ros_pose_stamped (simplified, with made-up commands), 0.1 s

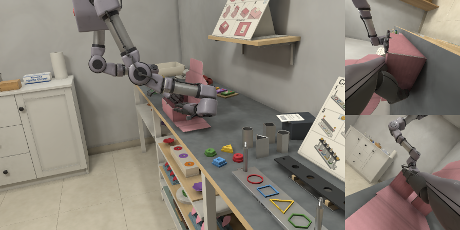R 350 -164 809, -11 49 -87, -22 84 50, 29, tips 56 104 74, 30 143 97, 5 153 102, -20 145 98, -44 122 85. L 372 95 822, 66 -6 -75, -7 99 -13, 9, tips 15 -32 124, 21 -56 125, 5 -57 125, -12 -58 122, -31 -60 109. Base. Camera 49 -1466 1318, 17 93 -33, 98 -21 -8
right_pose: {position: {x: 0.3503, y: -0.1637, z: 0.8094}, orientation: {x: 0.121, y: -0.958, z: -0.258, w: 0.024}}
right_gripper: {position: 0.0291}
right_thumb: {thumb_x: 0.0557, thumb_y: 0.1040, thumb_z: 0.0742}
right_index: {index_x: 0.0303, index_y: 0.1428, index_z: 0.0969}
right_middle: {middle_x: 0.0050, middle_y: 0.1533, middle_z: 0.1021}
right_ring: {ring_x: -0.0201, ring_y: 0.1449, ring_z: 0.0976}
right_little: {little_x: -0.0442, little_y: 0.1217, little_z: 0.0854}
left_pose: {position: {x: 0.3722, y: 0.0946, z: 0.8221}, orientation: {x: -0.055, y: 0.934, z: -0.051, w: 0.351}}
left_gripper: {position: 0.0093}
left_thumb: {thumb_x: 0.0151, thumb_y: -0.0322, thumb_z: 0.1243}
left_index: {index_x: 0.0212, index_y: -0.0561, index_z: 0.1253}
left_middle: {middle_x: 0.0050, middle_y: -0.0571, middle_z: 0.1255}
left_ring: {ring_x: -0.0117, ring_y: -0.0579, ring_z: 0.1222}
left_little: {little_x: -0.0307, little_y: -0.0596, little_z: 0.1095}
base: {forward: 0.0000, left: 0.0000, turn_left: 0.000}

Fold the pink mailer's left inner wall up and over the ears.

right_pose: {position: {x: 0.3499, y: -0.1632, z: 0.8094}, orientation: {x: 0.121, y: -0.958, z: -0.259, w: 0.023}}
right_gripper: {position: 0.0287}
right_index: {index_x: 0.0305, index_y: 0.1425, index_z: 0.0972}
right_middle: {middle_x: 0.0050, middle_y: 0.1534, middle_z: 0.1020}
right_ring: {ring_x: -0.0201, ring_y: 0.1453, ring_z: 0.0968}
right_little: {little_x: -0.0438, little_y: 0.1216, little_z: 0.0856}
left_pose: {position: {x: 0.3730, y: 0.0963, z: 0.8136}, orientation: {x: -0.048, y: 0.926, z: -0.052, w: 0.370}}
left_gripper: {position: 0.0070}
left_thumb: {thumb_x: 0.0151, thumb_y: -0.0310, thumb_z: 0.1241}
left_index: {index_x: 0.0212, index_y: -0.0516, index_z: 0.1252}
left_middle: {middle_x: 0.0050, middle_y: -0.0551, middle_z: 0.1254}
left_ring: {ring_x: -0.0118, ring_y: -0.0584, ring_z: 0.1211}
left_little: {little_x: -0.0307, little_y: -0.0606, little_z: 0.1095}
base: {forward: 0.0000, left: -0.0001, turn_left: 0.000}
